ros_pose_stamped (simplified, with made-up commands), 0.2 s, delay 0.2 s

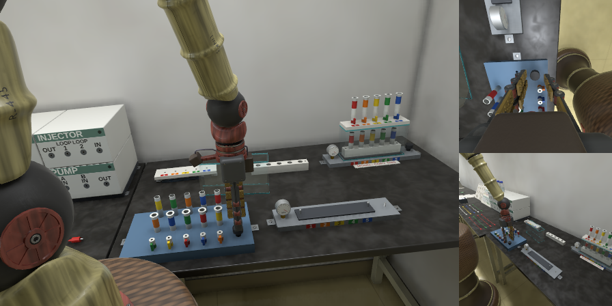R 310 -336 888, 0 0 -100, -96 29 0, 40. Base. Camera -278 -142 1352, 86 -28 -43, -35 -93 -9
pose: {position: {x: 0.3097, y: -0.3356, z: 0.8880}, orientation: {x: -0.596, y: 0.803, z: -0.002, w: 0.001}}
gripper: {position: 0.0403}
base: {forward: 0.0000, left: 0.0000, turn_left: 0.000}

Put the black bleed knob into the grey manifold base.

pose: {position: {x: 0.3097, y: -0.3351, z: 0.8860}, orientation: {x: -0.596, y: 0.803, z: -0.003, w: 0.001}}
base: {forward: -0.0001, left: -0.0001, turn_left: 0.000}
